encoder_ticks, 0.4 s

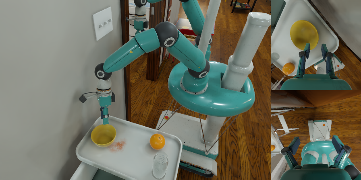R joints -43 38 76 -15 80 47, 433 75 997, 0 0 -100, 0 -100 0, 96. L joints 36 28 89 -40 50 30, 422 574 812, -5 26 -96, 68 -70 -22, 36. Torso joints 443. Camera 95 1013 1415, 28 -72 -63, -93 -37 0
1558,2479,2913,1881,2963,2587,96,2457,2372,3057,1593,2620,2392,36,443

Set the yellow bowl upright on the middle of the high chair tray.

1558,2480,2913,1881,2963,2587,96,2450,2392,3023,1592,2634,2349,36,443
